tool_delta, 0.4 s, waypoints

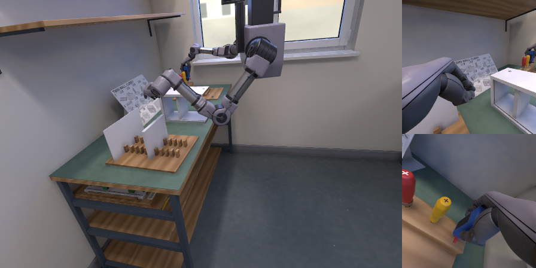R -179 431 2016, -2 100 1, -97 -3 25, 36, tips 15 22 124, 23 73 125, 5 73 125, -13 72 122, -32 67 109. L -281 360 1180, 2 75 66, 76 42 -50, 0, tips 14 -39 123, 20 -48 125, 5 -50 124, -11 -51 122, -37 -88 109. Base. Camera 1417, -5 47 88, 99 11 0

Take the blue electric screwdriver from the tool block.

R499501468500500500486t503538485i498479494m500486496r500494499l500500500 L500500500t501496499i500497500m500501500r500500500l500500500 B500500500
